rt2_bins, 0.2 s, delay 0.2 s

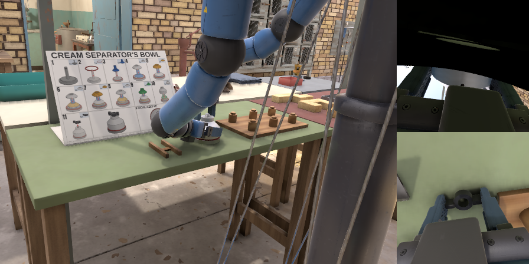R 543 -80 17, -1 0 -100, 3 -100 0, 55. L 410 7 41, 33 -90 -29, 94 35 0, 88. Base. Camera -408 623 379, 77 -55 -33, -56 -82 6

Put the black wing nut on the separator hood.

0 123 132 161 128 127 182 136 128 128 127 128 128 128 47 128 128 128
